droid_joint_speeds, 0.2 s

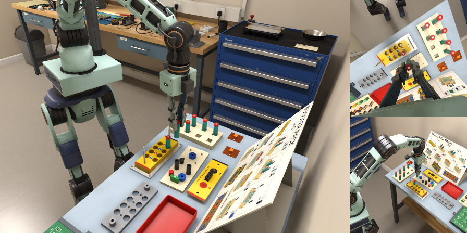R joints 13 39 35 92 -25 57 27, 555 103 996, 1 1 -100, -3 100 1, 17. Torso joints 401. Base. Camera 1076 -355 1488, -63 54 -56, 64 77 3

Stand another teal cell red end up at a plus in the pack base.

[0.34, -0.10, -0.07, 0.34, -0.01, -0.27, -0.31, 0.94, 0.000, 0.000, 0.000, 0.00]
